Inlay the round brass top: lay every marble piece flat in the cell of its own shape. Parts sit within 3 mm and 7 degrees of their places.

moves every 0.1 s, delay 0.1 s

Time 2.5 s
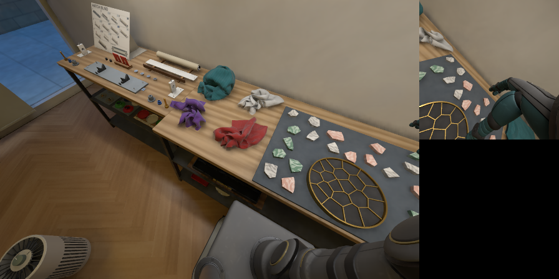C555 R635583307500600500551500586081t513490603i518589604m503590605e558547243

hold
hold
R506508503500505500500t500505501i500495501m500494500
R513518507500511500500t500511501i500489501m500489500
R522531512500519500500i500488501m500488500
R528540515500525500500t500506500i500495500m500494500
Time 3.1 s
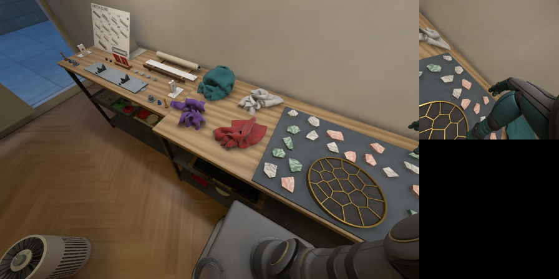C555 R638587308500600500559500581072t513497605i518581606m503582605e560547245

R532546517500529500500t500505500i500496500m500495500
R534549518500530500500t500504500m500498500
R535549519500530499500t500514500i500491500m500495500
R535550519500531499500t500502500i500499500m500499500
R534549519500531499500t500499500m500499500
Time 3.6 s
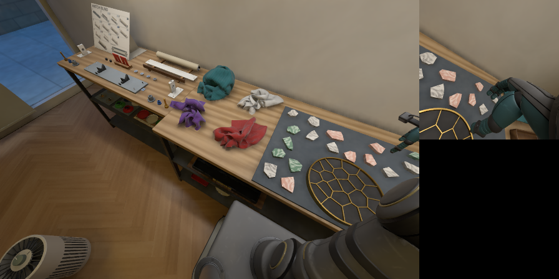C555 R655611317499600500591501542052t513509605i518572606m503575605e568553259

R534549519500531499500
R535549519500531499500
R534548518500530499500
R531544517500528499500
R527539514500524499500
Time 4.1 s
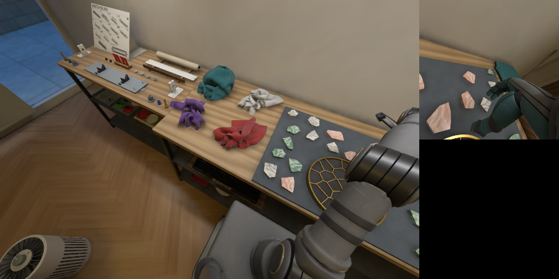C555 R670633325499600500600501495058t513504605i518575606m503575605e580574280

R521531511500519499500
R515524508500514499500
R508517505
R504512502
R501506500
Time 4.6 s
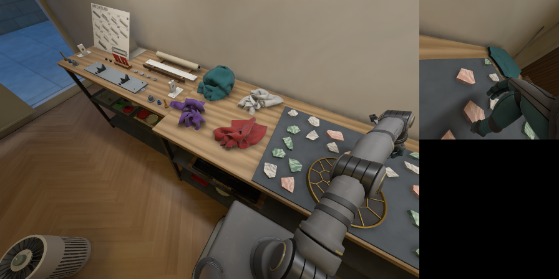C555 R676643328500600499597500475058t513504605i518575606m503575605e589593284

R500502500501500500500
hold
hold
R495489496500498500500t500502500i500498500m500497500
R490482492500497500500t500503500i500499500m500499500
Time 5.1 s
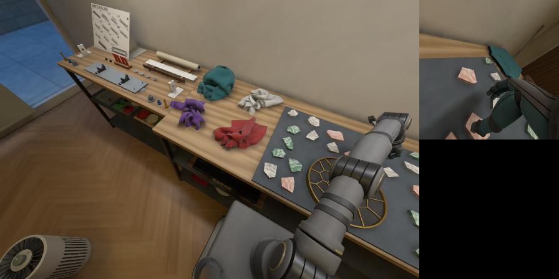C555 R676644328500600500597500475058t513504605i518575606m503575605e588591284

R486489490500496500500t501513500i500493500m500496500
R486505490499495500500t500501500i500499500m500499500
R490513493t500509500i500494500m500495500
R495512496t499495500i500502500m500501500
R499508499t500496500i500501500m500501500
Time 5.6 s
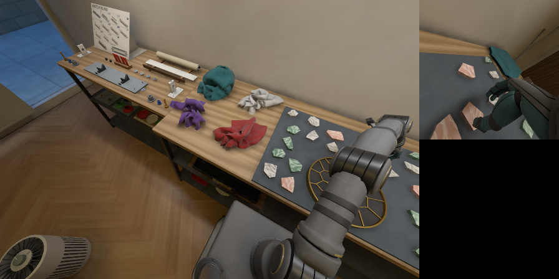C555 R671643325500600500598500481046t513512605i518570606m504571605e581581284

Rm500502500
hold
hold
hold
R501502499
R501504499
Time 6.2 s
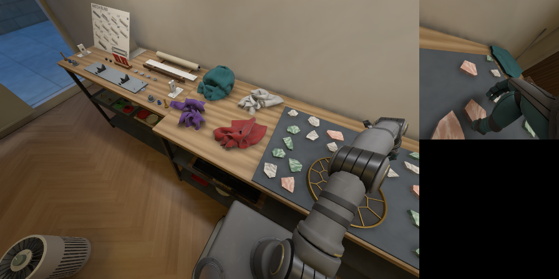C555 R671645325500600499598500481052t513507605i518571606m504572605e581582284

R500506499
R500506500
R500506500501500500500
R501506500
R500506500
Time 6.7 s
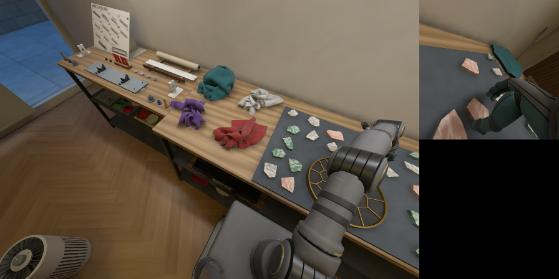C555 R671648325500600500598500481052t513507605i518571606m504572605e581582284

R500507500
R500507500
R500507499
R500506499
R500506500
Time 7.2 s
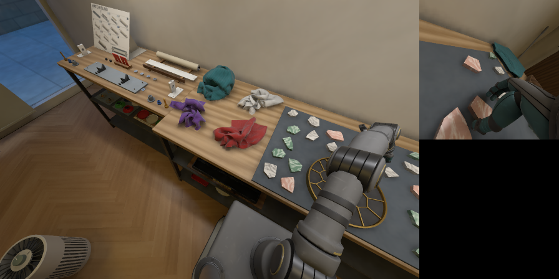C555 R671651325500600500598500481052t513507605i518571606m504572605e581584285

R500506500
R500506500
R500506500
R500507500
R501507500
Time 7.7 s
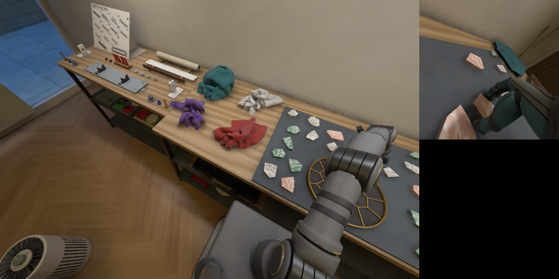C555 R671655325500600500598500481052t513507605i518571606m503572605e582585286

R501507499
R500499500
Ri500501500
hold
hold
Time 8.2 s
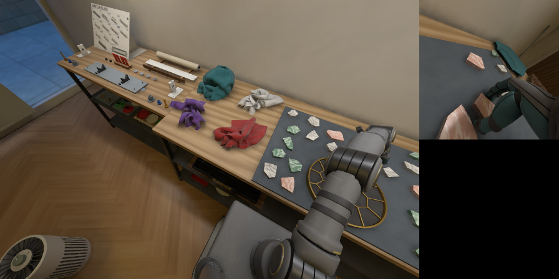C555 R671654325500600500598500481053t513506605i518572606m504572605e582585286

hold
hold
R501498499
R501496498499500501500t500502500i500498500m500497500
R500496498t500508500i500493500m500492500
R500497499t500511500i500489500m500488500
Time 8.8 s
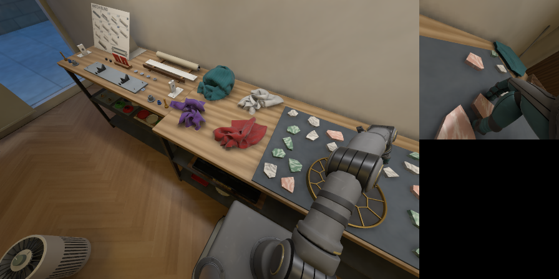C555 R671653324499600499598501481045t513510605i518568606m504568605e582585285

Rt500511500i500489500m500488500
Rt500510500i500489500m500489500
Rt500503500i500494500m500497500
Rt500501499i500498499
Rt500507498i500497498m500498498
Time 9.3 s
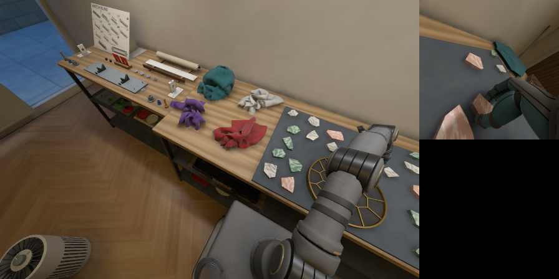C555 R671653324499600499598501481032t513515605i518559606m503560606e582585285

Rt500512497i500495498m500496498
Ri500494499
R500498500t500511498m500495499
R500491500i499493499
R499483500
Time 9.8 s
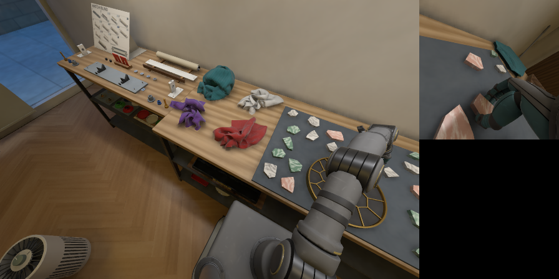C555 R671653324499600499598501481030t513517604i518558605m503560605e582584285

R495475499501498500500t501511498
R487470498500496500500
R469471497500491500500
R451475495500486500500
R437483494500483500500
